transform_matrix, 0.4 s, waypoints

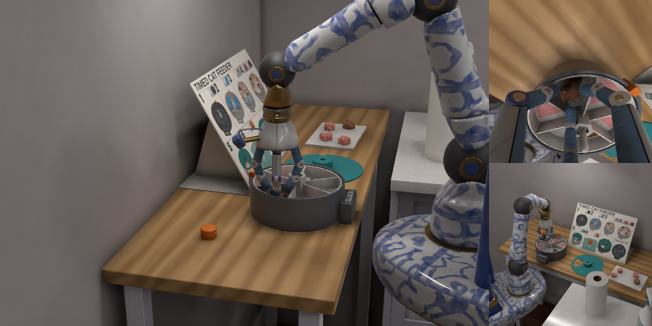R 388 221 83, 0 0 -100, 61 -79 1, 37, tips 0 -27 147, 23 13 147, -23 13 146. Base. Camera -459 1245 641, 63 -69 -36, -74 -67 -2
matrix: 0.790 0.613 0.003 0.388 0.613 -0.790 -0.005 0.221 -0.001 0.006 -1.000 0.083; gripper: 0.037; thumb: 0.000 -0.027 0.147; index: 0.023 0.013 0.147; middle: -0.023 0.013 0.146
base: 0.000 0.000 0.000

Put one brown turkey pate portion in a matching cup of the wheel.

matrix: 0.790 0.613 0.002 0.388 0.613 -0.790 -0.006 0.221 -0.001 0.006 -1.000 0.094; gripper: 0.042; thumb: 0.000 -0.028 0.147; index: 0.024 0.015 0.147; middle: -0.025 0.014 0.146
